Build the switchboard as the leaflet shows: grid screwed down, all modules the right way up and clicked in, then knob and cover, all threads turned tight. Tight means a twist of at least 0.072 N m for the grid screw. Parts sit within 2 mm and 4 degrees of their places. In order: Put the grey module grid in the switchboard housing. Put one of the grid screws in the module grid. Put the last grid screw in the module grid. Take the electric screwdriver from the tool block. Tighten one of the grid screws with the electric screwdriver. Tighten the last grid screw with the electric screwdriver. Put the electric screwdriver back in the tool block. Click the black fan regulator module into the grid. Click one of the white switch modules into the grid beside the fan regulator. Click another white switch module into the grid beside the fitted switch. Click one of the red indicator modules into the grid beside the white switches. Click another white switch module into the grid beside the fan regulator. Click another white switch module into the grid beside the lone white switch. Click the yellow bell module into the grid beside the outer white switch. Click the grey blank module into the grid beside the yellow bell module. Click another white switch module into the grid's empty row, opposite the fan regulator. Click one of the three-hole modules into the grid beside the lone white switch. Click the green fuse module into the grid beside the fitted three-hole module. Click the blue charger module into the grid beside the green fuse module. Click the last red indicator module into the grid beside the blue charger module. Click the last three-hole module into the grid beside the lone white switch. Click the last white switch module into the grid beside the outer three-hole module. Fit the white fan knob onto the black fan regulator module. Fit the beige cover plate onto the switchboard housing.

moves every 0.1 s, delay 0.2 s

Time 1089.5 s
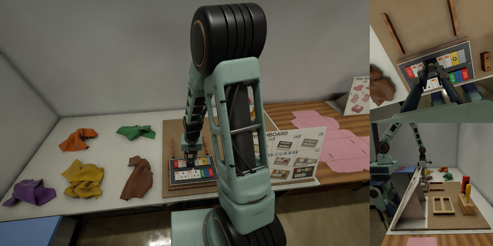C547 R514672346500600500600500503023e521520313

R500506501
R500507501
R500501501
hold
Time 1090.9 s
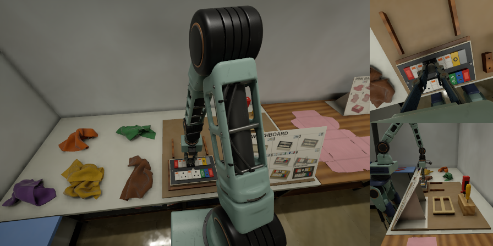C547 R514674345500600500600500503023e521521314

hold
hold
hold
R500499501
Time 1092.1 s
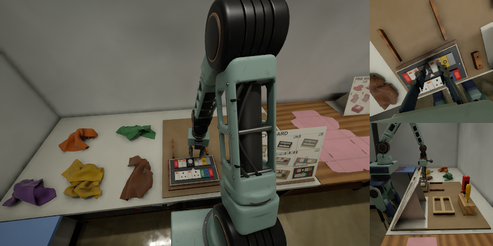C547 R521668349499600500600501492036e526518311

R554502525500522499500
R553502525500521499500
R552502525500522499500
R553502525500522500500
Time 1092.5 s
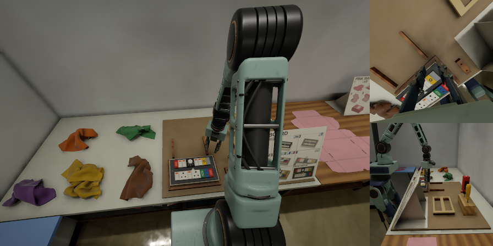C547 R547668361499600499590500457036e536521317

R553502526501521500500
R552502525501521499500
R554502525501522499500
R553503525500522499500
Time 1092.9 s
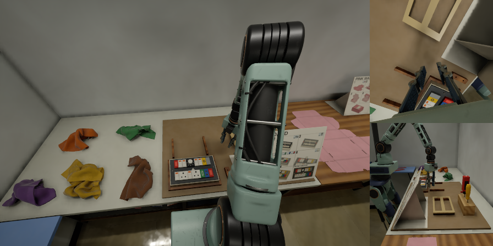C547 R570669372499600499571500430036e546527324

R553502526500522499500
R552502526501521499500
R554502525501521500500
R551503523501521500500
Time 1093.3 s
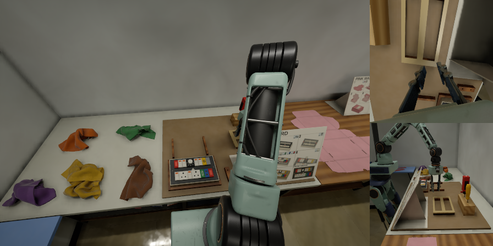C547 R594670383499600499544499410036e554537331

R548505522501520499500
R537509519501515499500
R523514512501509499500
R511513506501505499500
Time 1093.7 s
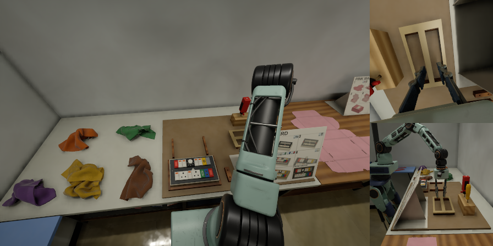C547 R616672392499600499515499401036e565552338

R503508502
R500503500
hold
R500500500
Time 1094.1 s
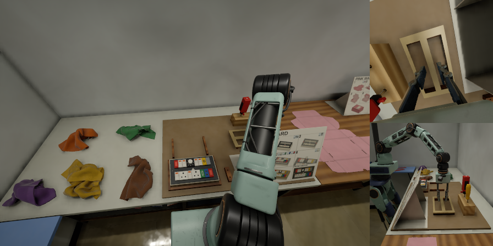C547 R620677395499600500508500400036e569560340

hold
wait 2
R501504501
R501509501
R502515502500499500500
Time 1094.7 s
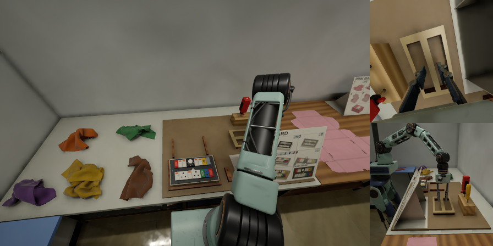C547 R620677395500600500508500400036e569560340

R502518502
R501515502
R500509501
hold
